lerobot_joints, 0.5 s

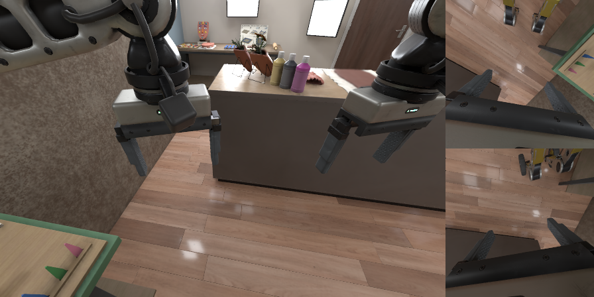R joints -9 112 32 131 -59 92 -130, 284 -287 280, 0 0 -100, 0 100 0, 110. L joints 105 18 -79 106 -72 100 -89, 341 11 282, 0 0 -100, 0 100 0, 110. Torso joints 401. Base. Camera 123 -18 484, 75 -16 -64, -21 -98 0
{"right_j1.pos": -9.1, "right_j2.pos": 111.5, "right_j3.pos": 32.3, "right_j4.pos": 131.5, "right_j5.pos": -59.4, "right_j6.pos": 91.6, "right_j7.pos": -130.1, "right_grip.pos": 100, "left_j1.pos": 104.7, "left_j2.pos": 17.6, "left_j3.pos": -79.1, "left_j4.pos": 106.1, "left_j5.pos": -72.0, "left_j6.pos": 100.4, "left_j7.pos": -88.5, "left_grip.pos": 100, "t1.pos": 401.5, "forward.pos": 0.0, "left.pos": 0.0, "turn_left.pos": 0.0}

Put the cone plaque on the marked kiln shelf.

{"right_j1.pos": -9.2, "right_j2.pos": 111.7, "right_j3.pos": 32.4, "right_j4.pos": 131.5, "right_j5.pos": -59.4, "right_j6.pos": 91.4, "right_j7.pos": -130.0, "right_grip.pos": 100, "left_j1.pos": 104.7, "left_j2.pos": 17.6, "left_j3.pos": -79.1, "left_j4.pos": 106.1, "left_j5.pos": -72.0, "left_j6.pos": 100.4, "left_j7.pos": -88.5, "left_grip.pos": 100, "t1.pos": 401.5, "forward.pos": 0.0, "left.pos": 0.0, "turn_left.pos": 15.1}
